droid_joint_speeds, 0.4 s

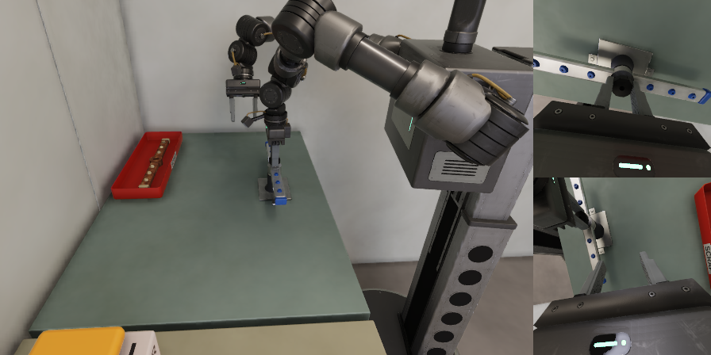R joints 105 34 -101 84 -67 34 -133, 581 -185 1044, -8 48 -87, 99 17 0, 60. L joints 118 -15 -124 91 -47 26 -151, 466 -64 960, 0 0 -100, 19 -98 0, 30. Torso joints 730. Base. Camera 383 857 1442, 10 -85 -51, -99 -12 1

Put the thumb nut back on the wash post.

[0.00, 0.00, 0.00, 0.00, 0.00, 0.00, 0.00, 0.45, 0.00, 0.00, 0.00, 0.00, 0.00, 0.00, 0.00, 0.60, 0.000, 0.000, 0.000, 0.000]
